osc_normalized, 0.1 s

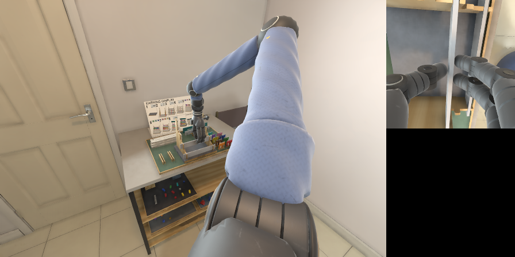R 459 -846 108, -6 4 -100, -82 57 7, 9, tips 0 -16 176, 15 14 178, -15 15 178. Base. Head -62 28. Camera 96 -90 654, 41 -77 -48, -88 -47 0

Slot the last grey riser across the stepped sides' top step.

[0.000, 0.000, 0.000, 0.000, 0.000, 0.000, 0.84, 0.000, -0.014, 0.006, 0.000, 0.000, 0.000, 0.000, 0.007, 0.000, 0.000, 0.000, 0.000, 0.000, 0.000]
